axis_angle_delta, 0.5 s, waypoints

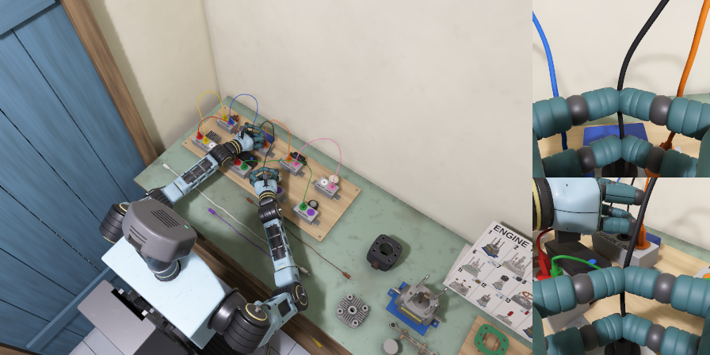R 586 133 103, 69 70 -20, 71 -70 0, 0, tips 19 -3 108, 19 7 109, -19 5 110, -19 -4 109. L 732 254 103, 97 -13 -20, -13 -99 0, 0, tips 19 4 110, 19 -7 110, -19 -6 110, -19 6 110. Base. Camera -46 -428 1408, 40 34 -85, 61 -79 -3

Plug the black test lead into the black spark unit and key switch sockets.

right position: 0.1 -0.1 0.2; rotation: -0.42 0.75 -0.52 0.4; gripper: 0.0; thumb: 0.0 1.7 -2.0; index: 0.0 -2.5 -3.2; middle: 0.0 -2.5 -3.3; ring: 0.0 2.5 -3.2
left position: 0.2 0.1 0.4; rotation: -0.18 0.97 0.13 0.4; thumb: 0.0 -0.6 -0.4; index: 0.0 0.8 -0.6; middle: 0.0 0.8 -0.6; ring: 0.0 -0.8 -0.6
base: 0.0 0.0 0.0
